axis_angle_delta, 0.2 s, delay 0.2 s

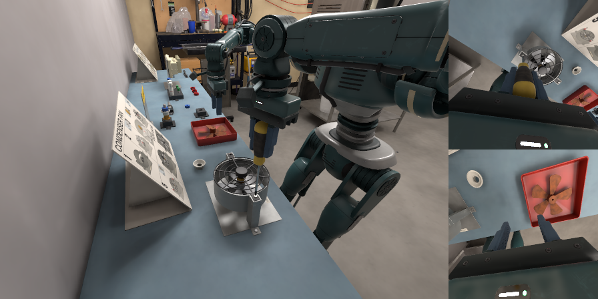R 410 -273 180, 0 -1 -100, -2 -100 1, 58. L 434 159 265, 3 1 -100, 39 -92 0, 29. Base. Camera 623 483 508, -26 -79 -56, -95 31 0

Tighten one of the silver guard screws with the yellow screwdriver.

right position: 0.0 0.0 0.0
left position: 0.0 -0.1 0.0; rotation: 0.00 0.00 1.00 54.3; gripper: 0.0
